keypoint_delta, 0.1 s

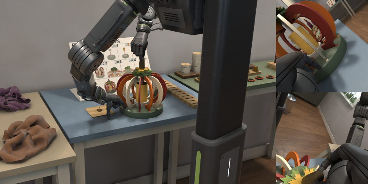R 22 423 1567, 0 100 -1, -33 0 -94, 9, tips 11 23 105, 14 53 105, 6 37 60, -8 35 53, -18 33 48. L -86 648 1481, 22 96 18, -74 28 -61, 55, tips 13 6 104, 13 -86 105, 5 -36 62, -8 -33 56, -18 -33 50. Base. Camera 1472, 0 35 94, 100 -1 0

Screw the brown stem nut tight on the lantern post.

R500500500501501505498501496t504498500i498503500m500500500r500500500l501500499 L502507501506496504485507487t500500500i500515503m500499500r500500500l500500500
